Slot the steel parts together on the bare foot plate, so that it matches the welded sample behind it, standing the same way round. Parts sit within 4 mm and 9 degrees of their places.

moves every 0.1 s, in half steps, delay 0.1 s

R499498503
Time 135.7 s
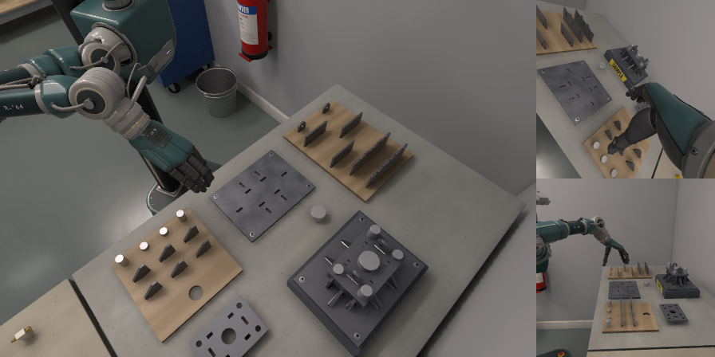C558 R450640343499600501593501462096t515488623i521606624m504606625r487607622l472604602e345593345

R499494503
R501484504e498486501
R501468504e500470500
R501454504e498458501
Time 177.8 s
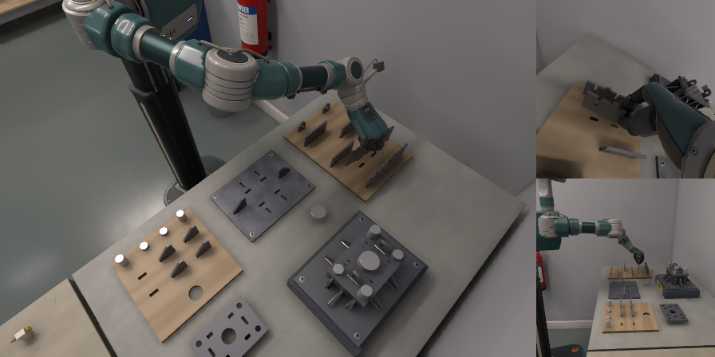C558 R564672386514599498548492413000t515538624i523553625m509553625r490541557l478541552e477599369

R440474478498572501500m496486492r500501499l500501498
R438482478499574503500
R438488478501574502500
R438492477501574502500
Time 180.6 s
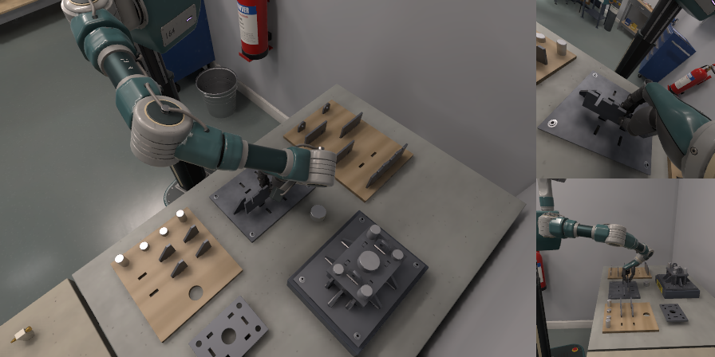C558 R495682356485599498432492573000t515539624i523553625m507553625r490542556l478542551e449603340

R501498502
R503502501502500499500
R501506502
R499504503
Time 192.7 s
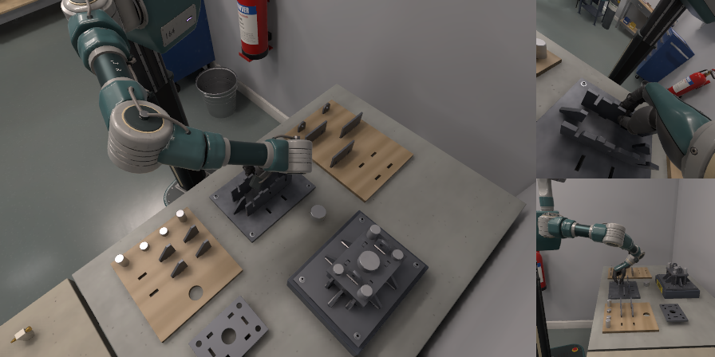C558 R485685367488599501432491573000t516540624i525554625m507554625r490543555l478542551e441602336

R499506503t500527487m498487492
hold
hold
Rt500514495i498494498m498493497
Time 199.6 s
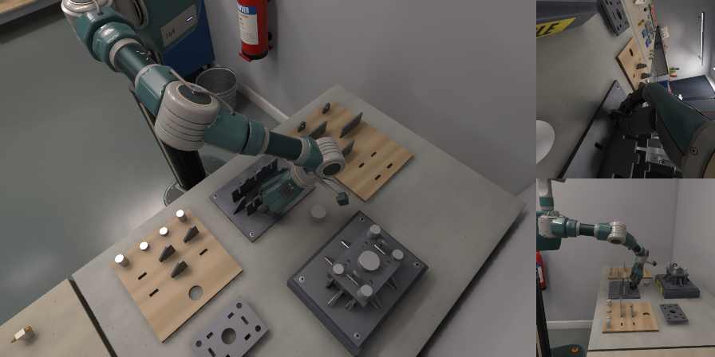C558 R495686345464589527430493429000t515539624i524554625m506555625r490542556l478542551e459602348

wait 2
R500500504501502502500
R500502506504502505500
R500504506506502504500
R499504503
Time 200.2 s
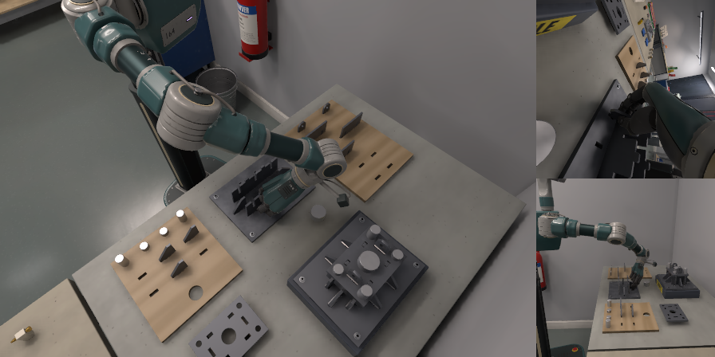C558 R495687345462588529430493429000t515539624i524554625m506555625r490542556l478542551e460603349

R496506501
hold
R496504501
R499504503
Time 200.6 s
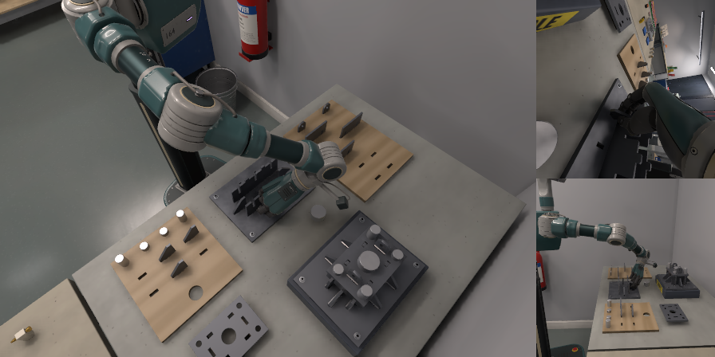C558 R495688345462588530430494429000t515539624i524554625m506555625r490542556l478542551e460604349

R499508503
R501510504
R501510502
hold
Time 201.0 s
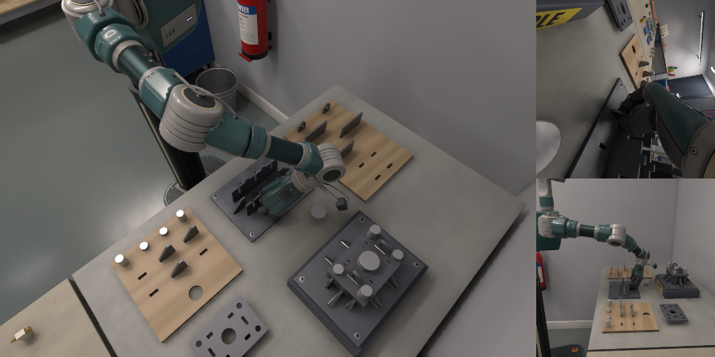C558 R495690345462588530430493429000t515539624i524555625m506555625r490542556l478542551e460606350

hold
hold
Rt502511496i498494498m500494497
R499498503t501500500i500499500m500499500
R499496503t500499500i500501500m500501500
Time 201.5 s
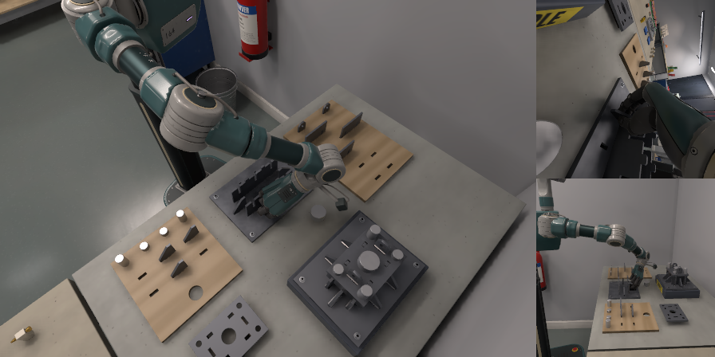C558 R495690345462588530430493429001t515538624i524555625m506555625r490542556l478542551e460606350

R499494503t500499500i500502500m500502500
R499486503t500499500i500502500m500502500
R499472503500502500500t500498500i500503500m500503500
R491448499500506500500t500492500i500508500m500508500r500500503l500499501
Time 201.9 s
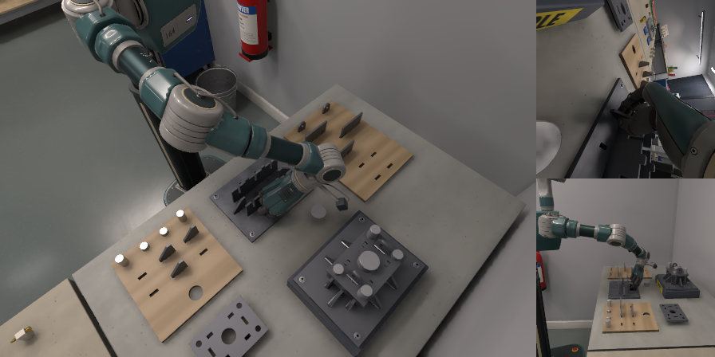C558 R495689345462588530430493429006t515536625i524557625m506557626r490542556l478542551e460604349

R481432494500514500500t500491500i500509500m500509500r500499504l501497503
R461436487498530501500r501497505l501498505
R444452481498546501500r500499505l500499503
R433466476500554500500r500500504l500500502
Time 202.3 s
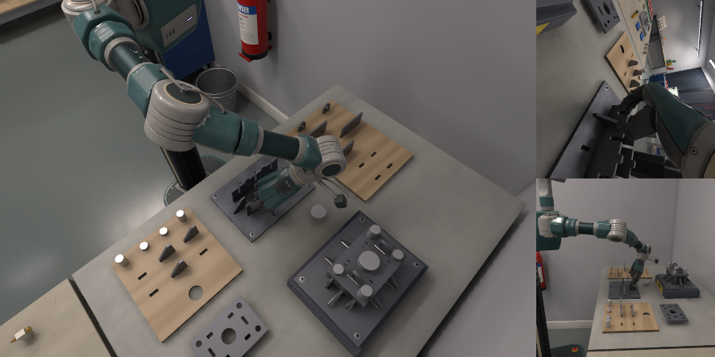C558 R491678344466588533423493437023t515528625i524566625m506566626r490540560l479539554e455598344

R432474472500556500500r500501503l500500502
R432482474500556500500r500500502e427488459
R432486479500554500500r500500502l501500502
R432488479498554501500
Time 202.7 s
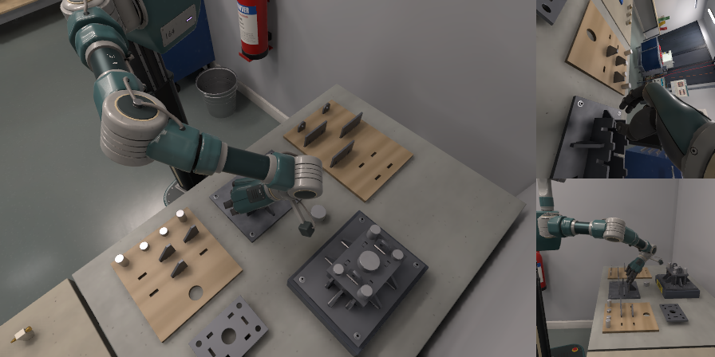C558 R477673338483588543403494475025t515527624i524567625m506567626r490540565l478539558e435594332

R432490479498554501500l500500502
R431494477500554500500l500500501
R432498479500554500500
R432500479501556502500
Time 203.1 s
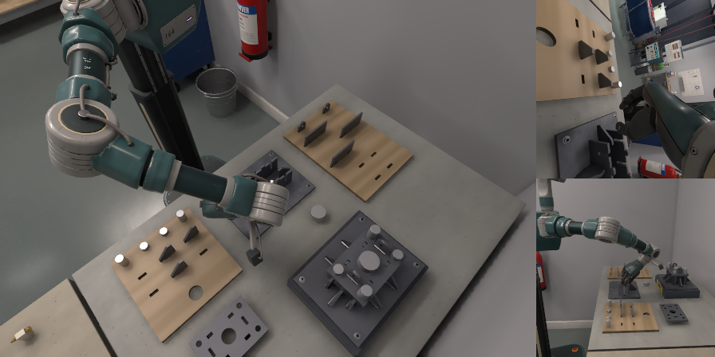C558 R464671334500589546401494513025t515527624i524567625m506567626r490540566l479539559e416594327

R433504481499556503500
R431508481499554503500
R433512482498552501500
R442518482500546500500
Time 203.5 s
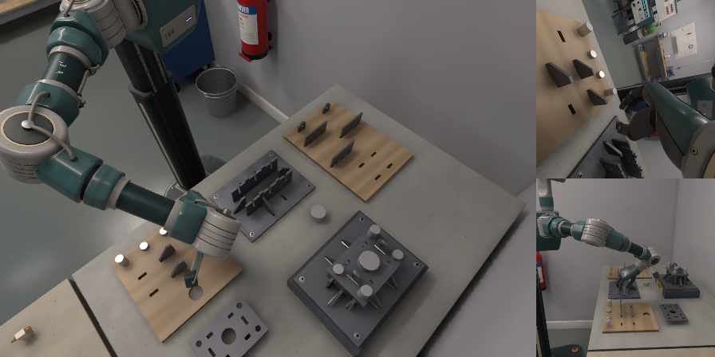C558 R453672330514589543411493545025t515527624i524567625m506567626r490540566l479539559e402594326

R452524486500540500500
R469526491500526500500
R481524496500514500500
R494516500
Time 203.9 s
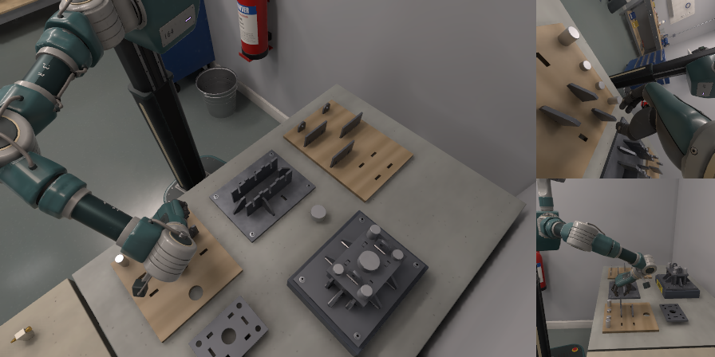C558 R443677326526589537428493569025t515527624i524567625m506567626r490540566l479539559e389597327

R499506503498502501500
hold
hold
hold
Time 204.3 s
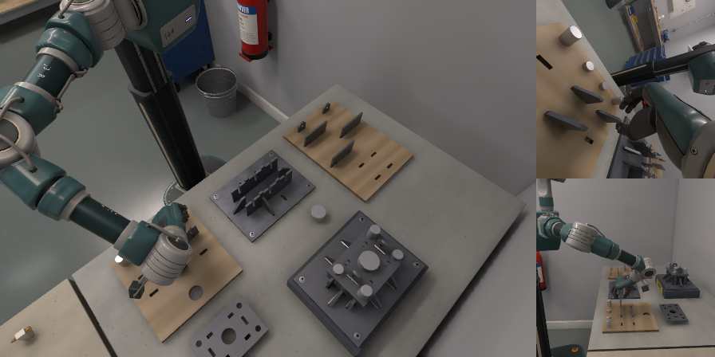C558 R442679326526590536429493570025t515527624i524567625m506567626r490540566l479539559e389597327

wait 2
R498508505t500506500i500495500m500494500
R498522505502500499500
R498538505t500505500i500494500m500494500e523506498
R499544503t500505500i500494500m500494500e525514497
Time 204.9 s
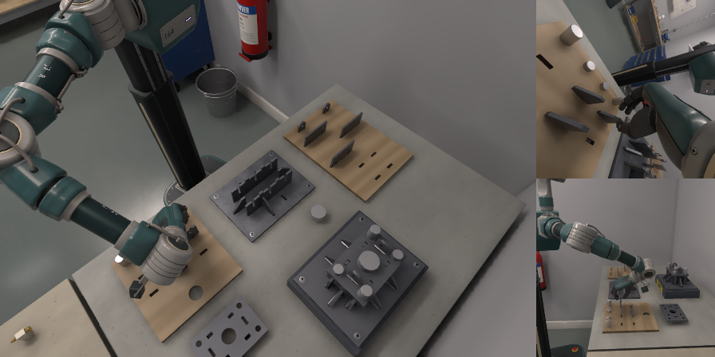C558 R442682326526589536429493570015t515532625i524562626m506561626r490540566l479539559e391598327

R499538503t500505500i500494500m500494500e521510499
R499528503t500505500i500494500m500494500e515516499
R499512503t500505500i499494500m500494500e511504500
R500506504t500502499i499498499m500498499e506506500
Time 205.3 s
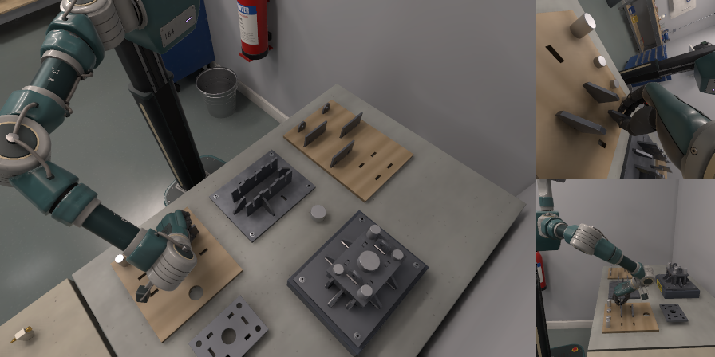C558 R442689326526589537429493570004t515536625i524555626m506555626r490540566l479539559e394600326

Rt501510496i499496498m499496497r500500499l500500499
Rt502519492i498493496m499492494r500500497l501500497
Rt503524490i498490496m499490494
R499494503t503522491r500500497l501501497
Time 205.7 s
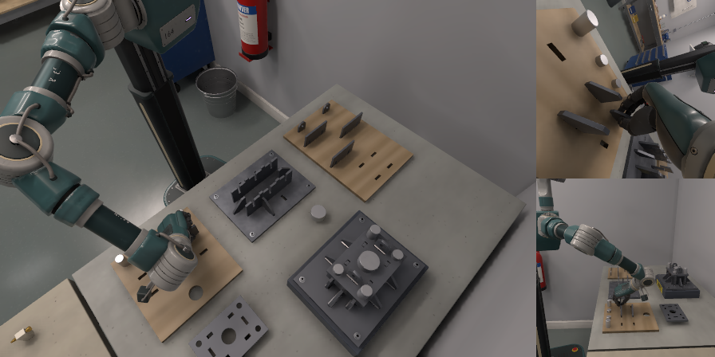C558 R442690326527589537429493570001t515538624i524554625m506554625r490540564l479539557e394600326

R499488503r500500497
R501480502r500500497l500500498
R508472505500494500500r500500497l500500498
R520464507500488500500
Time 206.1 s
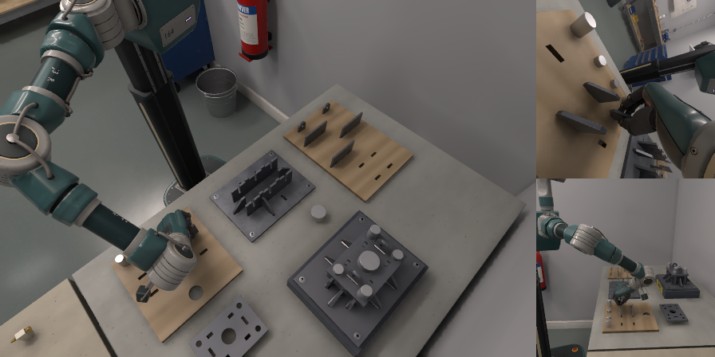C558 R442687326527589537429493570001t515538624i524554625m506554625r490540561l479540555e393599326

R544458513498474501500r500501497l500501498
R565456520498462501500
R585458526500452500500
R587462527500448500500r500501498l500501499
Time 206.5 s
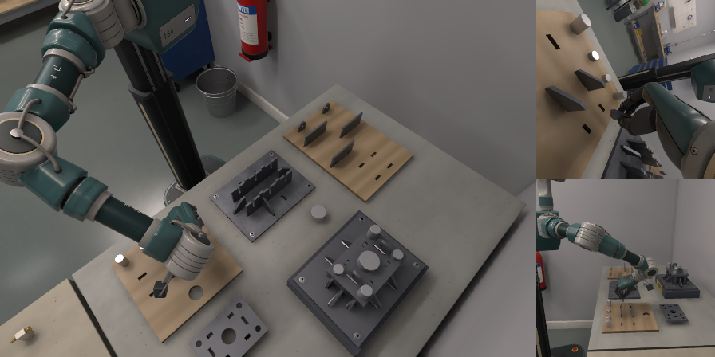C558 R452679329519590541416493554001t515538624i524554625m506554625r490541558l479541552e405597326

R588464529500446500500
R586468529500446500500
R586472529500446500500r499501499e618488528
R586476529500446500500e614488536
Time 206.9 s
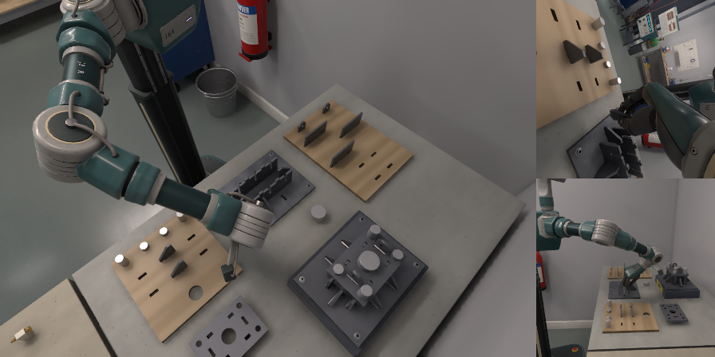C558 R469673333502589545402493519001t515538624i524554625m506554625r490542556l478542551e427595329

R585478532498446501500e607494541
R584484535498446501500
R582488535499446498500
R580496536499446498500
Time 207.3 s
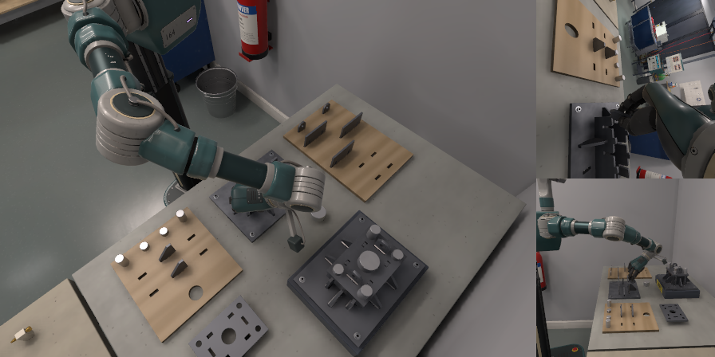C558 R484669338487589543401492486001t515538624i524554625m506554625r490543556l478542551e443594336

R576504537500446500500
R574514543498448501500
R567534547497448499500
R556552552497450499500
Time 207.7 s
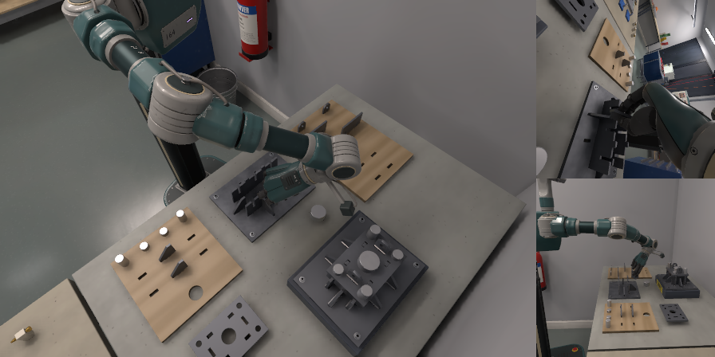C558 R500670345472589536413492451001t515538624i524554625m506554625r490543556l478542551e460596348

R530566546499464498500
R510566537499478498500
R496552523
R493532515
